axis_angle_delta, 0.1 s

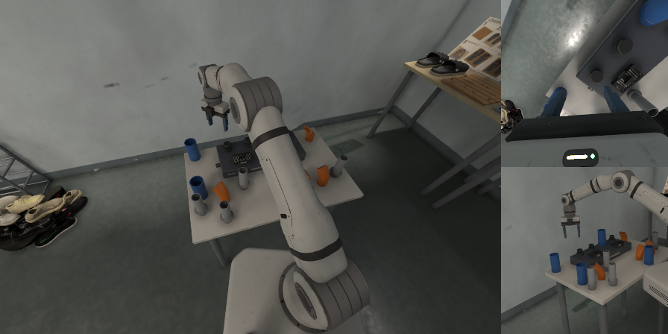R 668 342 190, -1 0 -100, -43 -90 0, 73. Base. Camera -1 155 753, 62 4 -79, 6 -100 0

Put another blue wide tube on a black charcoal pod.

position: -1.4 5.9 -1.8; rotation: 0.02 0.00 1.00 27.0
base: 0.0 0.0 0.0
